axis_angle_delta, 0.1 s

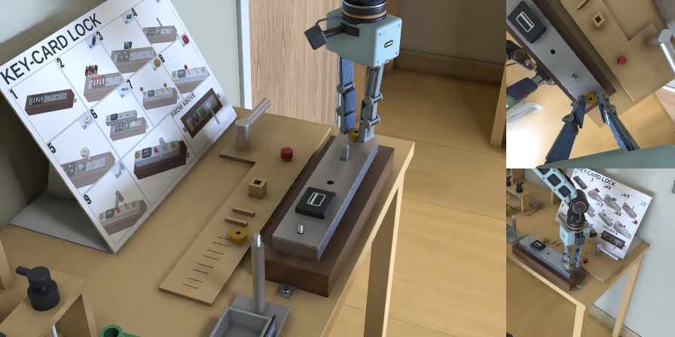R 342 -374 96, 0 0 -100, 81 -58 0, 26. Base. Camera 282 591 668, 19 -80 -56, -98 -21 -3

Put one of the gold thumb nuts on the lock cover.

position: 0.1 -0.1 -0.2; rotation: -0.01 0.01 -1.00 29.4; gripper: 1.7
